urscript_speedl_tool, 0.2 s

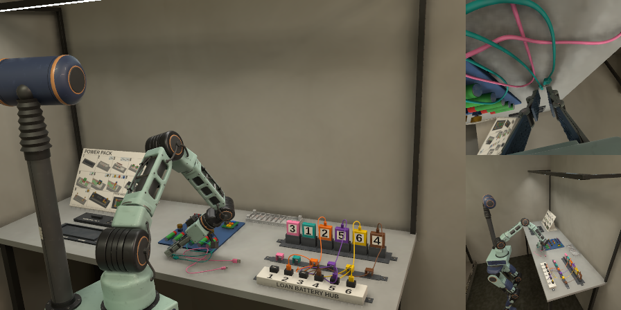R -275 767 1570, -76 62 21, -27 0 -96, 19. Base. Camera 1644, -2 26 97, 100 6 0

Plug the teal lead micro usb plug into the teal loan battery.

speedl(in_tool([0.018, 0.001, 0.016, 0.00, 0.00, 0.00]), a=5)
rq_move(220)
set_base([0.000, 0.000, 0.00])
